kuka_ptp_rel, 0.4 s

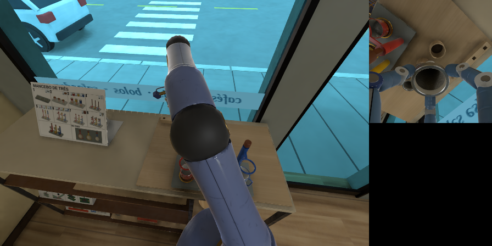R joints -58 33 -49 71 24 86 4, 508 241 264, 1 0 -100, 99 14 1, 52, tips 0 -34 146, 29 16 146, -30 17 146. Torso joints 572. Base. Camera 21 161 698, 69 9 -72, 12 -99 0

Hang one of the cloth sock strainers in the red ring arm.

PTP_REL {A1 -17.33, A2 -17.02, A3 -5.85, A4 15.18, A5 -12.14, A6 -3.31, A7 7.96}
GRIP(37.0)
